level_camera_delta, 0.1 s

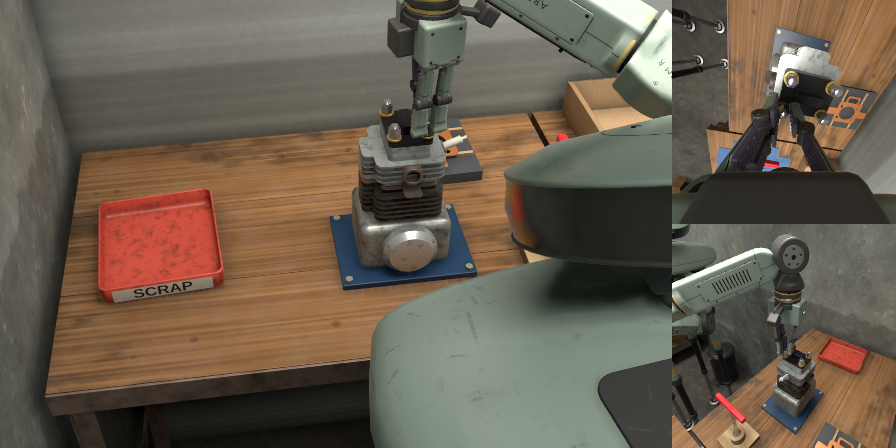R 100 598 877, 0 100 0, -34 0 94, 13. Base. Camera 846, -1 66 75, 100 2 0

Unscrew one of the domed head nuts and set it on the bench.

R500499501500444500494 B500500500
